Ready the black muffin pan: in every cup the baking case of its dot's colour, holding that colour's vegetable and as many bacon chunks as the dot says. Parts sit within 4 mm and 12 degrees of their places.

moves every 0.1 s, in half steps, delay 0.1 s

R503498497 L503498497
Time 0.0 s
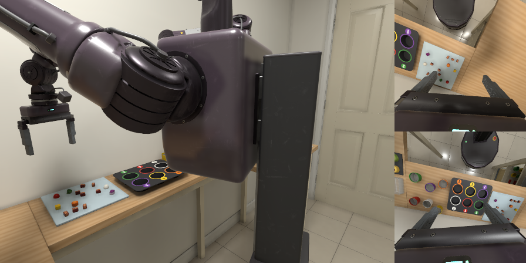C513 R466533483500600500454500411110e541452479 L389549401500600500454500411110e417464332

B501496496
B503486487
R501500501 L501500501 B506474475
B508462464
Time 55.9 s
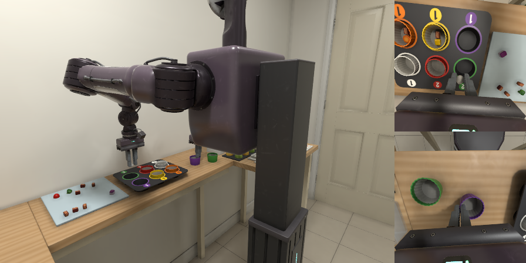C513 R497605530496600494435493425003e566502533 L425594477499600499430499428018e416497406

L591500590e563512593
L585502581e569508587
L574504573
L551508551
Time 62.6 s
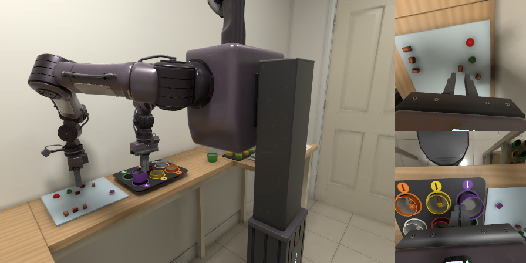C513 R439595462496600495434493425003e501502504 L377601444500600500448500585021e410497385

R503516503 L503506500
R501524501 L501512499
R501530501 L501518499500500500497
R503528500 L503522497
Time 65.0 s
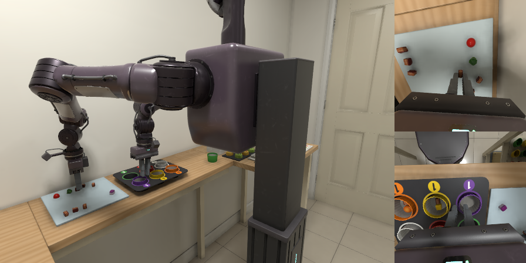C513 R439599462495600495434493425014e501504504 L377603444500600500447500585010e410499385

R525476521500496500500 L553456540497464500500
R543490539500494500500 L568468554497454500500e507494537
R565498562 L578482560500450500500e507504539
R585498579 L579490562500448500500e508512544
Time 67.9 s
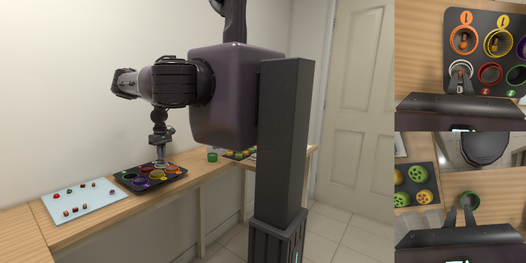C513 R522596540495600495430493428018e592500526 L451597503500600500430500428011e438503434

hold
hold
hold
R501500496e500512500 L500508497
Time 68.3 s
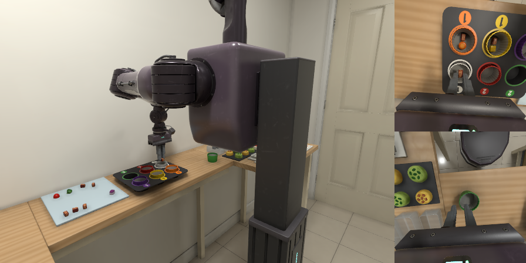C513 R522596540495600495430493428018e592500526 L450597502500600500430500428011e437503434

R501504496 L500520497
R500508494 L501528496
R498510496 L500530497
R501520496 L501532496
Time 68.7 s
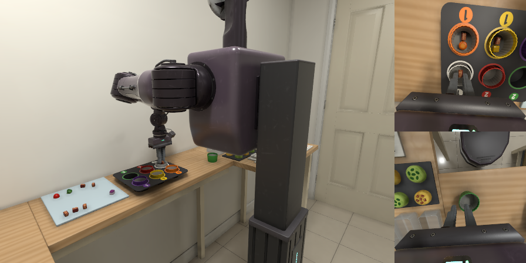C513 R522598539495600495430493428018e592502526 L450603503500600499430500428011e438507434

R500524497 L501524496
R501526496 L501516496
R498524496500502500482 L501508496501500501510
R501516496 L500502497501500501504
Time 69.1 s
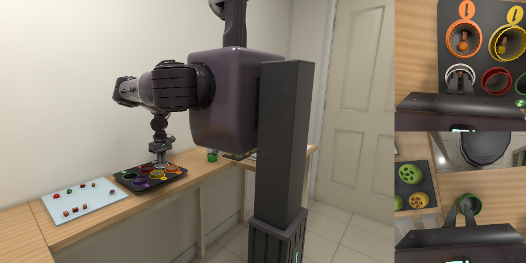C513 R522603539495600495430493429018e591503527 L450607502500600500430500428011e438510434

R500508497
hold
R500500497
hold
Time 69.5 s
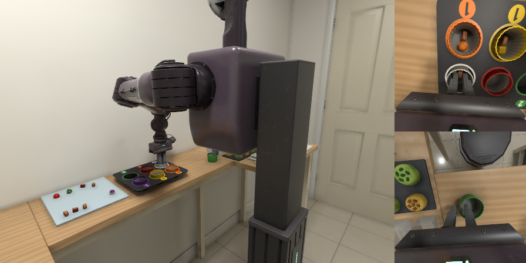C513 R521605539495600495430493429018e590503527 L450607503500600500430500428011e438510434

hold
hold
hold
hold
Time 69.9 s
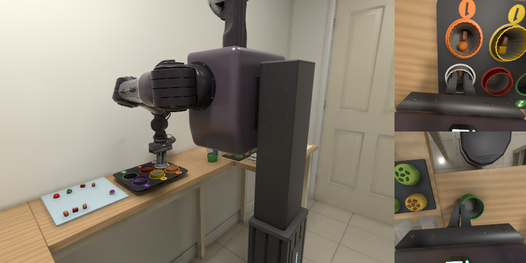C513 R521605539495600495430493429003e590503527 L450607503500600500430500428015e438510434

R501490496 L501488496
R501478496 L501474496
R500464497 L500460497
R498452496 L498454496500500500514
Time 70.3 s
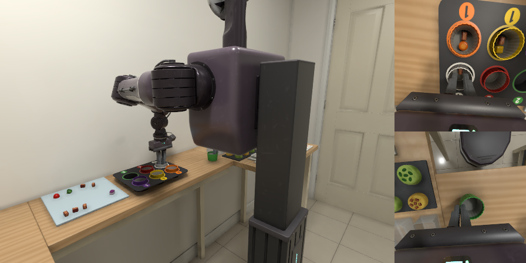C513 R521602539495600495430493429003e591503527 L450603503499600500430500428015e438509434

R486448489 L494460492e496476499
R470450477 L487472485e490480493
R444460460 L464484468e473488477
R418474444 L438494452e458494460
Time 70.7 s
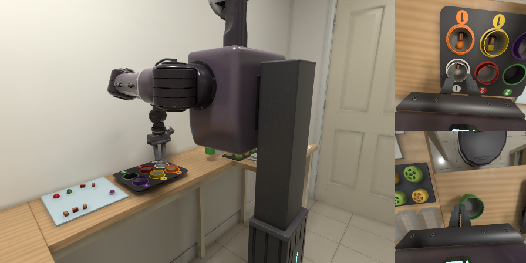C513 R517592536495600495430493429003e590501527 L448596501499600500430500429029e435503432

R401488433 L415500436e446492443
R394496429 L401500425e442492431
R395498428 L396498418e447490425
R395496428 L396498418e456490427
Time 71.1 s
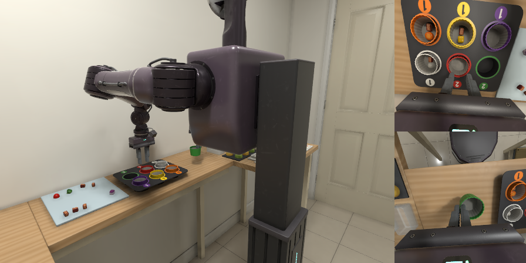C513 R492590520496600495430494429003e564497533 L425596484500600500430500428029e421501415

R398498427 L398498419e463492429
R394498429 L398498419e472496437
R395500428 L396500418499500499500e476498438
R392496428 L393498418e482496444
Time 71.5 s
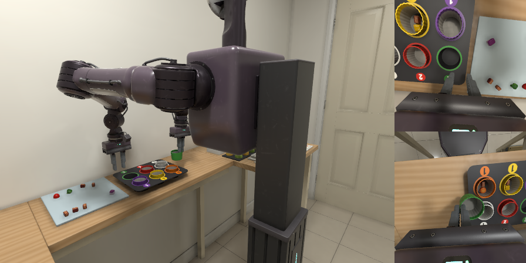C513 R468590505496600495430493429003e538496529 L403596467500600500430500429029e413499399

R395498428 L395498419e486500451
R395498428 L396498420e491498461
R398498430 L396498420e495500476
R399500432 L398498422e497504486
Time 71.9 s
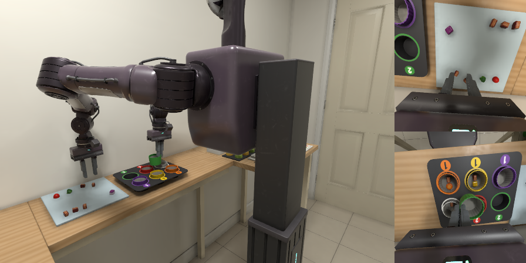C513 R444590489496600495430494429003e514498517 L379596450501600500430500429029e411498388

R407502436 L408502429e498508496
R418508444500498503500 L421508438
R443516462 L444514455
R470520479 L470518474
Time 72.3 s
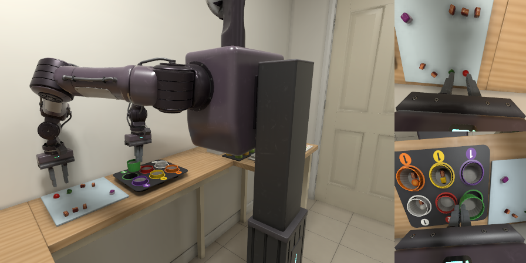C513 R427591478496600495430493429003e500500503 L361597437501600500430501428029e410499386

R490518493 L493516490
R501512499 L501508499
R504504501 L506504500
hold
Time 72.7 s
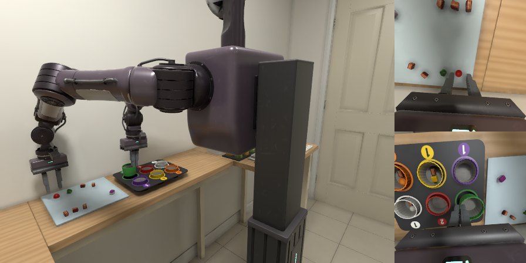C513 R424595476495600495430493429003e497503498 L358601435500600500430500429029e410502388

hold
hold
hold
hold
R507498501 L506496500
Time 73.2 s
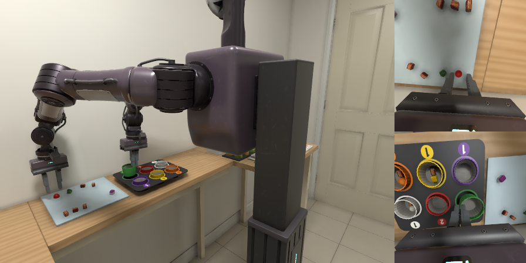C513 R424595476495600495430493429003e497503498 L358601435500600500430500429029e410502388

R509498503 L509496503
L509496503
hold
hold
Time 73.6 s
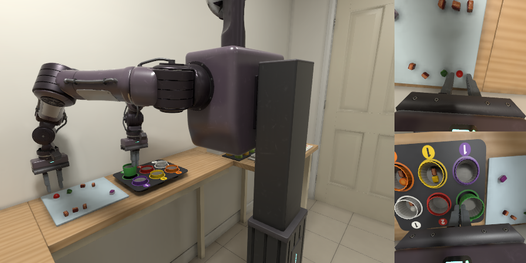C513 R425595477495600495430493429003e497503499 L359601435500600500430500429029e410502388

hold
R504508501 L504502498
R504518501 L504506498
R504526501 L503514500
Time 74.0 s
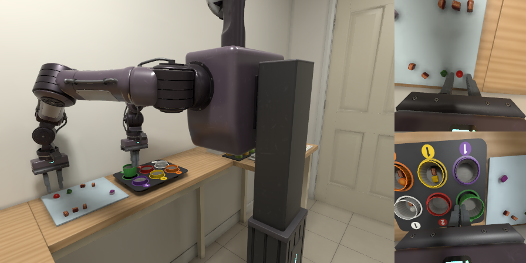C513 R425596477495600495430493429003e497504499 L359602435500600500430500429029e410502388

R504530501 L503522500500500500497
R504526501 L504526498
R503522500500500500511 L504522498
R503514500 L504516498
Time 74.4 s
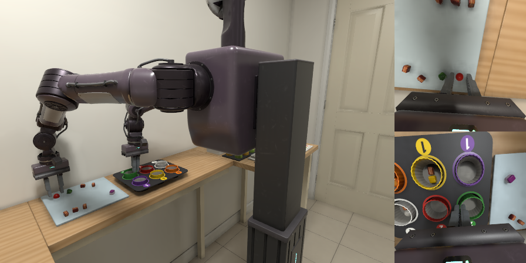C513 R425603477495600495430493429003e497507498 L359607435501600500430500429029e411505389

R504506498 L504508498
L504502498501500501497
R506500500
L504498498500498500497
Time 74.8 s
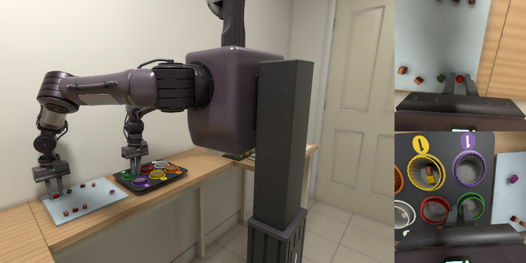C513 R425604477495600495430493429014e496509497 L359609435500600500430500429023e411507389

hold
L506498500500500500497
hold
hold
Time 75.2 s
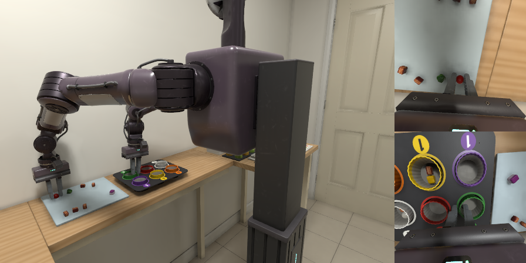C513 R425604477495600495430493429014e496509497 L359609435500600500431500428018e411507389

hold
R503488500 L504488498
R503478500e494486494 L504478498
R506462500e497474500 L509464503
R506448500500500500540 L516452507
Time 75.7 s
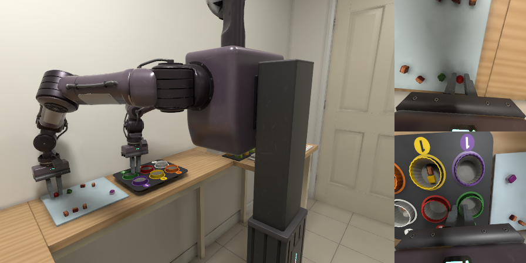C513 R425601477495600495430493429014e497505498 L359606436500600500430500428018e410505388

R510438504500500500540 L534448519
R517434511500500500540 L556450534
R536434526500500500540 L575462546e503472506
R559442542501500499540 L586474557e503482514
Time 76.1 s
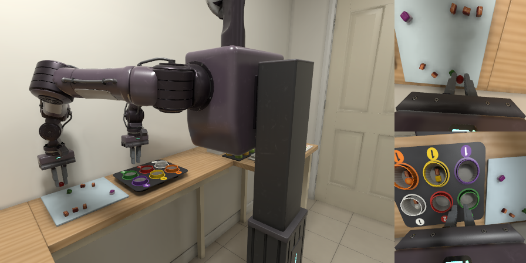C513 R426590478495600495430493429021e499500501 L365597440500600500431500428018e410500385

R578458558501500499540 L591486562e503496523
R591474567501500499540 L593496561e505502532
R598488568501500499540 L592500560
R599496570503500497531e579476550 L592498560
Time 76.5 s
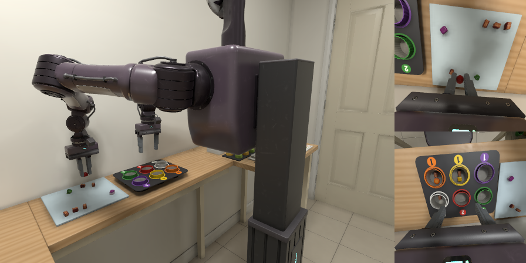C513 R444580491496600496430494429086e518493519 L387594454500600500430500428018e411497390

R598498571e582470542 L591498559
R598498568e587484539 L591498559
R599500570501500499500e591494535 L591498559
R598500571503500497500 L591498559
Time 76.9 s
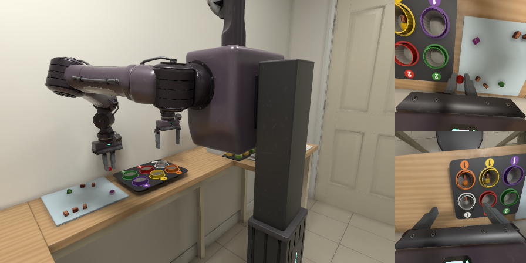C513 R463580505497600497430496428110e533488526 L404594466500600500431500428018e413498397

R596498570 L591498562
R596498570501500496500 L588500559e533506570
R596500570 L582502553
R592500566503500497500 L570504545
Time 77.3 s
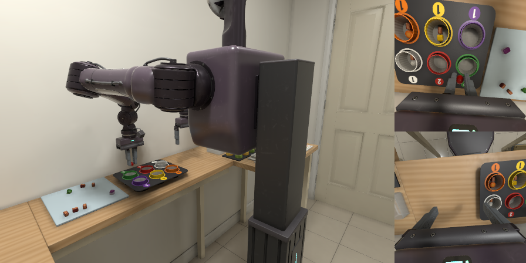C513 R484580521498600499430498428110e555489531 L424594480500600500431500428018e418499410

R582498556e572504497 L550508531
R563498544 L529510516
R539498526 L511510505
R517498511 L501508499
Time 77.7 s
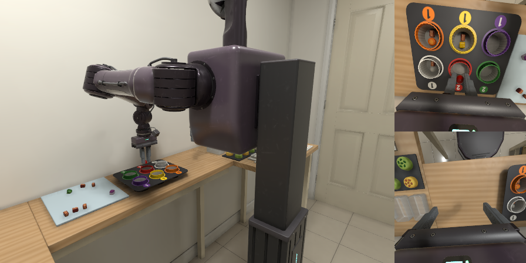C513 R503580535499600499430499428110e575491531 L436596488500600500431500428018e423502419

R506498503
R501498499
hold
hold
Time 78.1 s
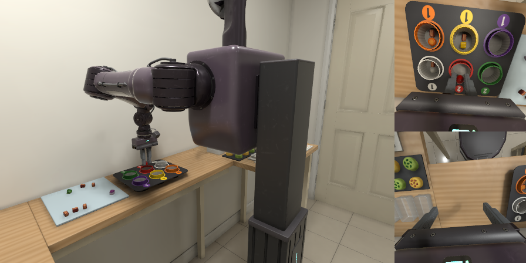C513 R504580536500600500430500428110e575491531 L435597488500600500431500428018e423502419

hold
hold
R497498494 L497500494
R496498493
hold
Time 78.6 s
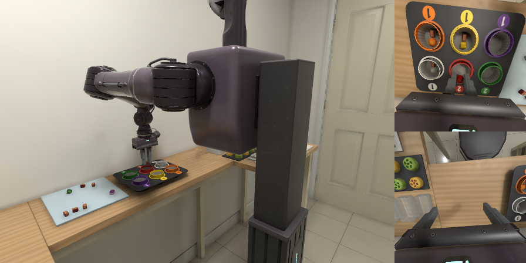C513 R504580536500600500430500428110e575491531 L435597488500600500431500428018e423502419

hold
hold
L500508497
L500520497
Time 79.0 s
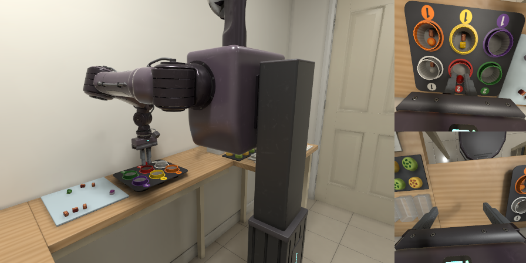C513 R504580535500600500430499428110e575491531 L435597488500600500430500428018e423502419

L500532497
L499538499
L499534499
L500526497500502500503
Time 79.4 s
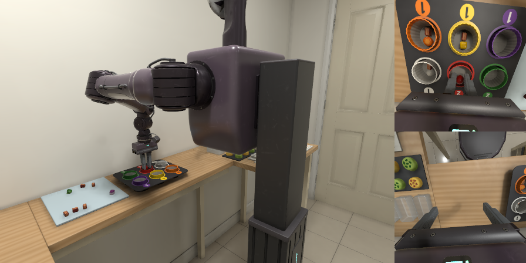C513 R504580535500600500430499428110e575491531 L435604488500600500431500428018e424507420

L500516497
L500508497
L501504496
hold
